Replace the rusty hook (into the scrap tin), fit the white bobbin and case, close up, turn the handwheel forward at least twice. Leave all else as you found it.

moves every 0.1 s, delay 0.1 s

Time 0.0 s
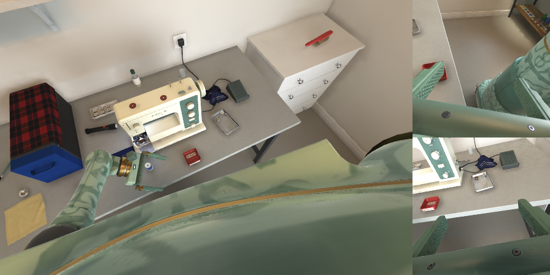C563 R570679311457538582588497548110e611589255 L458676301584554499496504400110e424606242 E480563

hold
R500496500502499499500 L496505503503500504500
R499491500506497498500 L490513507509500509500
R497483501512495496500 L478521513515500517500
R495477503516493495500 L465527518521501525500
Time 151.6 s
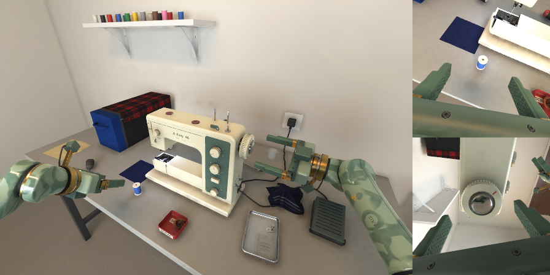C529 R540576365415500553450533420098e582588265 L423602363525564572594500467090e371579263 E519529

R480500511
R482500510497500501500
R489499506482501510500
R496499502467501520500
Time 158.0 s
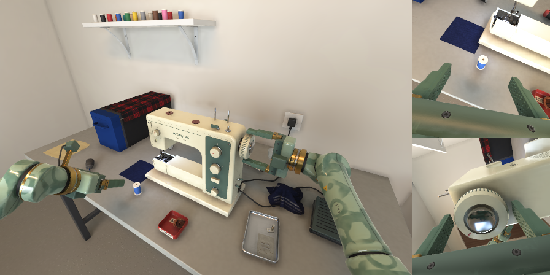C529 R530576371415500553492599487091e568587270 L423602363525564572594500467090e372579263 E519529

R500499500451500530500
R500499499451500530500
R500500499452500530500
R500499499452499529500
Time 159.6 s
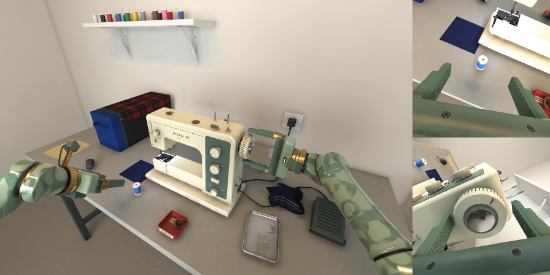C529 R531576371415500553515404524091e579583270 L423602363525564572594500467090e371579263 E519529

R500499499455500528500
R500500500471500518500
hold
hold
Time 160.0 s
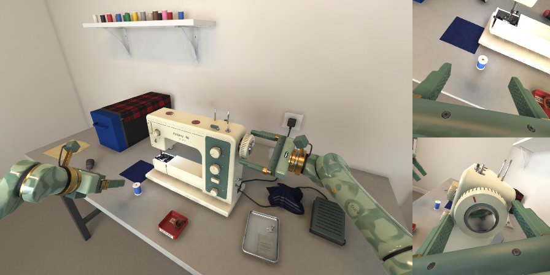C529 R531577371416500554545445571091e582581270 L423602363525564572594500467090e372579263 E519529

R499499499500500499460
R500499499500500500460
R500499499501500500460
R500499499501500500490
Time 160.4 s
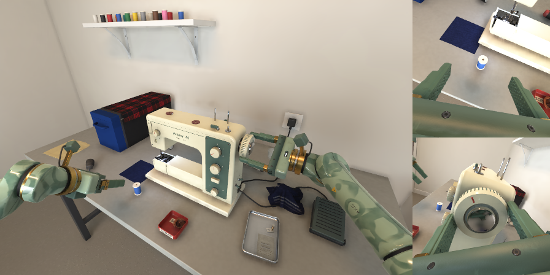C529 R530577371416500554545447572078e582581270 L423602363525564572594500467090e372579263 E519529

R500499499504500498490
R500499499519500488490
R500499499537500478500
R500499499547500472500
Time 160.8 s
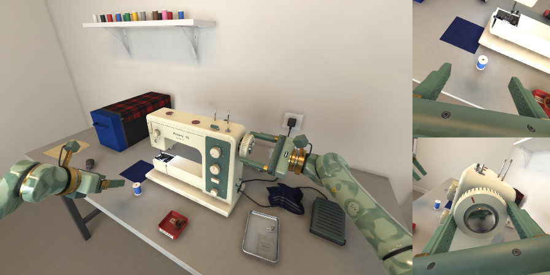C529 R530577371416500554542437565078e581581270 L423602363525564572594500467090e372579263 E519529

R500499499549500470500
R500499499549500470500
R500499499549500470500e496503501
R500499499549500470500
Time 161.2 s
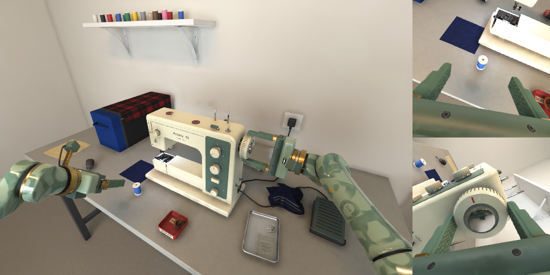C529 R531577371416499554506400507078e578584270 L423602363525564572594500467090e372579263 E519529

R500499499548500470500
R500500499548500470500
R500500499548500469500
R500500499549501469500
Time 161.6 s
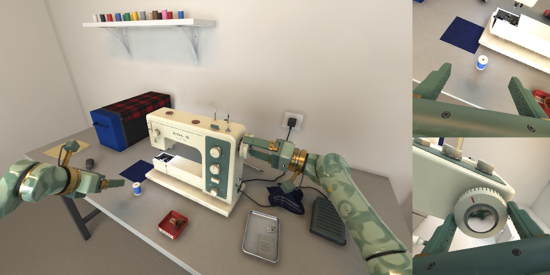C529 R531576371415499553466425443078e575585270 L423602363525564572594500467090e372579262 E519529

R500500499549501469500
R500500499549501469500
R500500500548501470500
R501500500548501470500
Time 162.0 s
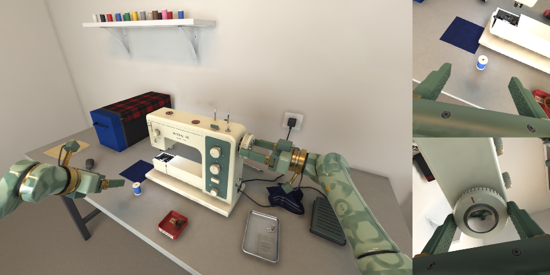C529 R530576371415499552448499415078e572585270 L423602363525564572594500467090e372579262 E519529

R501500500548501471500
R501500500549501470500
R501500500548501471500
R501500500549501471500e498502499
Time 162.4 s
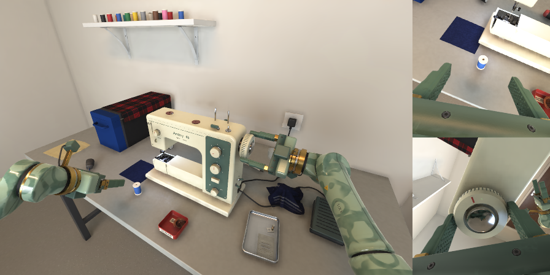C529 R530576371415500552464572441078e569586271 L423602363525564572594500467090e372579263 E519529

R501499500549501470500
R501499500549501470500
R501499500545501473500
R501499500529501482500
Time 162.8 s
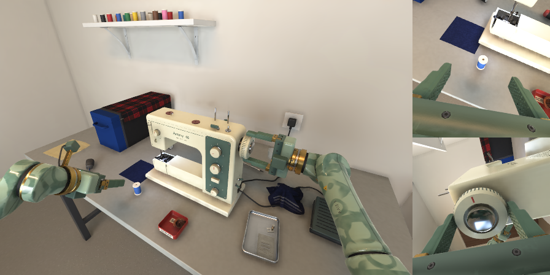C529 R530576371415500553503600505078e568587271 L423602363525564572594500467090e372579263 E519529

hold
hold
hold
R501499500500501500513
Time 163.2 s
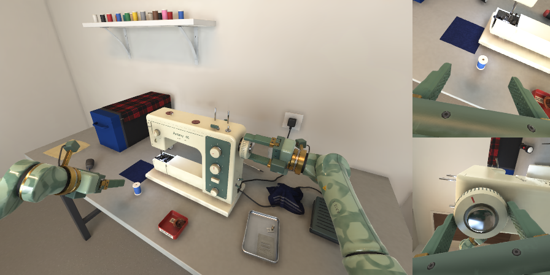C529 R530576371415500553518594530078e567587271 L423602363525564572594500467090e372579263 E519529

hold
hold
hold
R500500500489500506500
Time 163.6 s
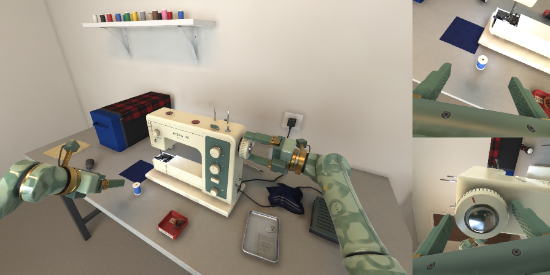C529 R531576371415500553518594530091e567587271 L423602363525564572594500467090e371579263 E519529

R500500500471500517500
R500499499457500526500
R500499499451500530500
R499499499451500530500
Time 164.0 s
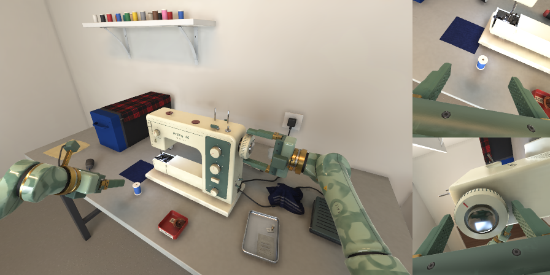C529 R531576371415500553492599487091e568587271 L423602363525564572594500467090e371579263 E519529

R500499500452500530500
R500500499451500530500
R500500499451500530500
R500499499451499530500
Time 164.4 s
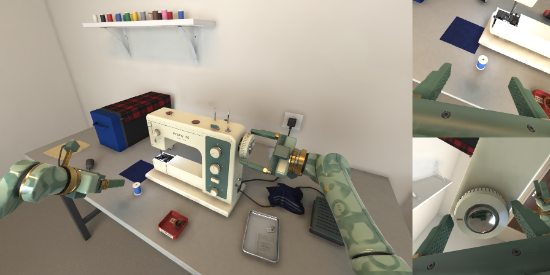C529 R530576371415500553456555430091e570586270 L423602363525564572594500467090e371579263 E519529

R500499500452500529500e509496500
R500499500451500529500
R500499499451500530500
R500499499451500530500
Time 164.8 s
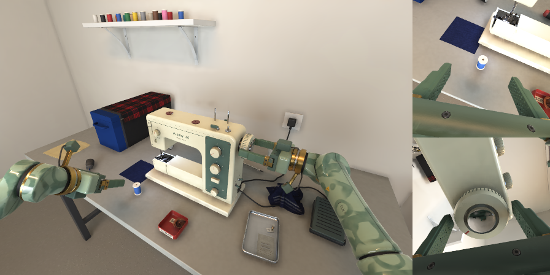C529 R530576371415500553448477418091e573586270 L423602363525564572594500467090e371579263 E519529

R500500499452500530500
R500499499452500530500
R501500499451500530500
R500499499452499529500
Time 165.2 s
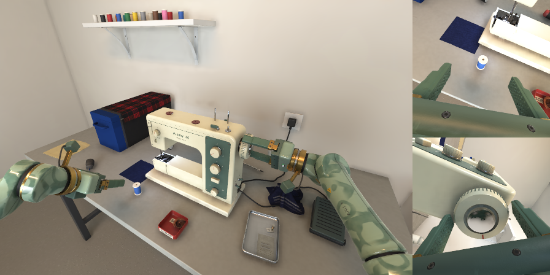C529 R530576371416500554473413458091e575585270 L423602363525564572594500467090e372579263 E519529

R500499500451500530500e510495500
R500499500451500530500
R501500499452500530500
R500500499451500530500
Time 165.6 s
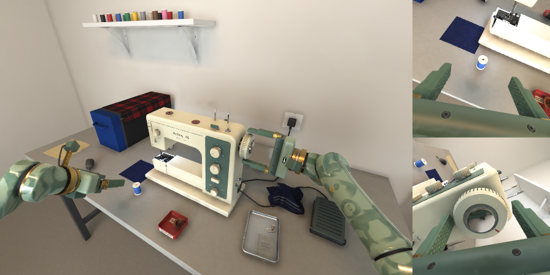C529 R530576371415500553516404525091e579583270 L423602363525564572594500467090e371579263 E519529

R500499499452500529500
R500499499462500523500
R500500499480500512500
hold
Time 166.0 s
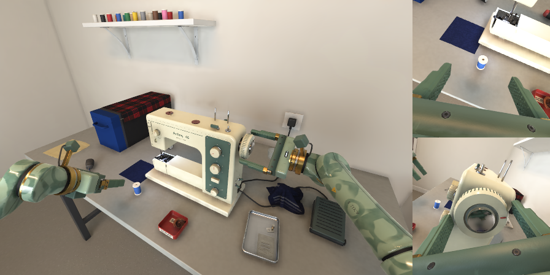C529 R531576371416500554545446571091e581581270 L423602363525564572594500467090e372579263 E519529

hold
R500499499501500500460
R500499499500500500460
R500499500500500500460
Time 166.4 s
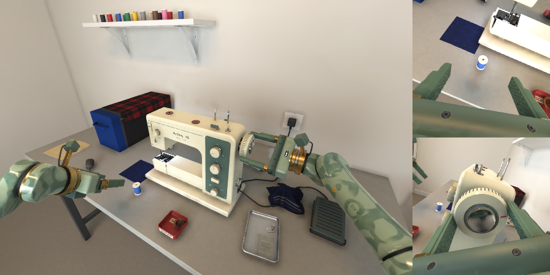C529 R531576371416500554545447572078e582581269 L423602363525564572594500467090e372579263 E519529

R500499500500500500490
R500499500511500493490
R500499500529500482490e498501500
R500499500543500474500
R500499500548500470500
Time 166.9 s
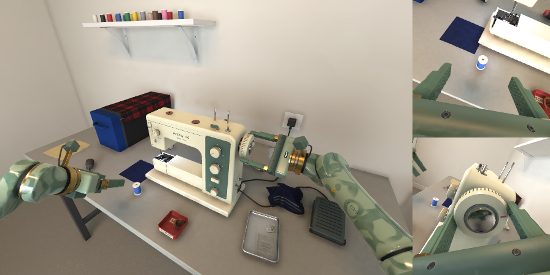C529 R530576371416500554539430561078e581582270 L423602363525564572594500467090e371579263 E519529

R500499500549500470500
R500499500549500470500
R500499500548500470500
R500499500549500469500
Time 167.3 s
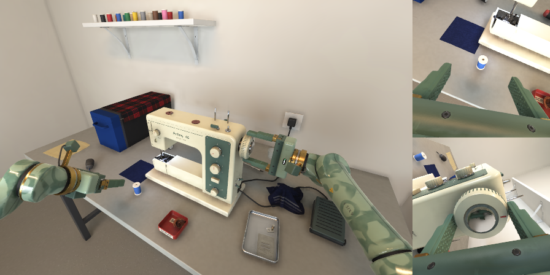C529 R531576371415499553500400498078e577584270 L423602363525564572594500467090e371579263 E519529

R500499500549500469500
R500499500548501469500
R500499500548501470500e497501500
R500499500548501470500
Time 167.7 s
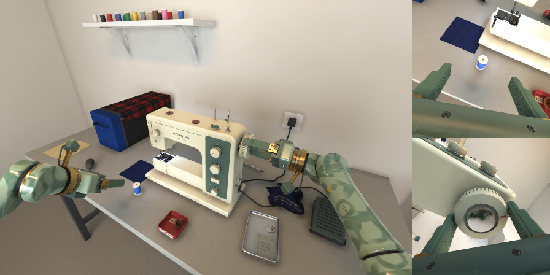C529 R530576371415499552462433437078e574585270 L423602363525564572594500467090e371579262 E519529

R500499500549501470500
R500499500549501470500
R500499500549501470500
R500499500548502471500
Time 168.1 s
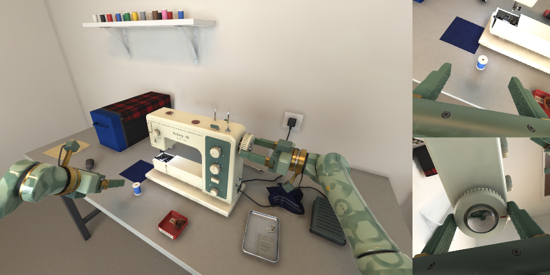C529 R530576371415500552448509415078e572585271 L423602363525564572594500467090e372579263 E519529

R500499500549501470500
R500499500549501471500
R500499500549501471500
R500499500549501471500
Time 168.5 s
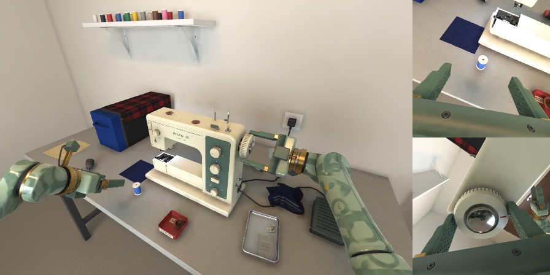C529 R530576371415500553468578447078e569586271 L423602363525564572594500467090e372579263 E519529

R500499500549501471500
R500499500549500471500
R500499500539500477500
R500499500520500488500
